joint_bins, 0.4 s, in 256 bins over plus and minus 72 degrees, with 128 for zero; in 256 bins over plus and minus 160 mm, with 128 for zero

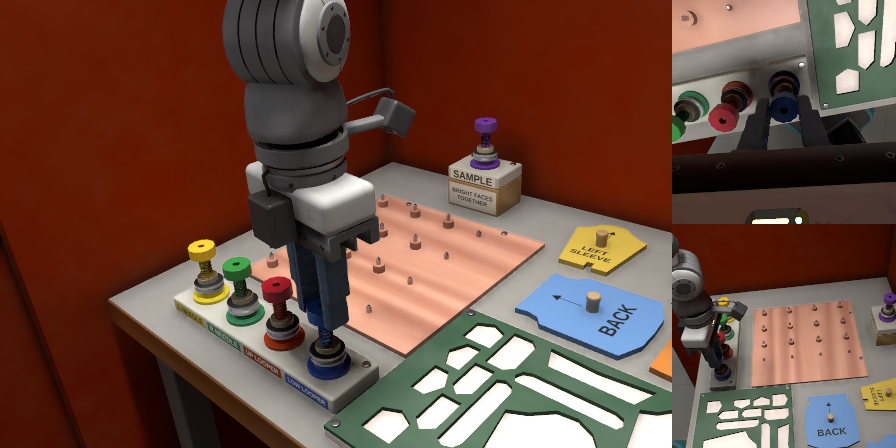R joints 17 25 134 0 20 -158, 416 -107 78, 1 0 -100, -63 -78 0, 26. Torso joints 526. Base. Camera 7 -243 368, 86 25 -45, 23 -97 -9

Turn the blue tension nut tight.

128 128 127 127 129 214 40 128 128 128 128
